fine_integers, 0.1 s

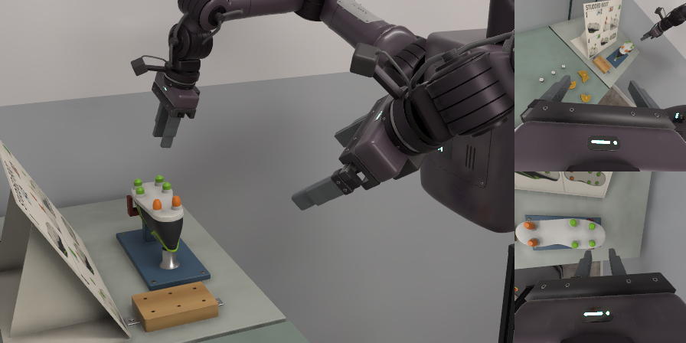R 501 -462 233, 24 -25 -94, 15 -95 29, 32. L 456 205 377, 36 -76 -55, -72 -60 36, 110. Base. Camera 808 945 656, -32 -89 -33, -94 34 -1
50107,-46164,23284,28323,2597,3184,3172,45551,20520,37672,21606,-7710,8792,11000,0,0,0

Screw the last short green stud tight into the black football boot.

50050,-46008,23988,27409,6338,4292,3172,45627,20425,37659,21613,-7708,8801,11000,-1,1,2
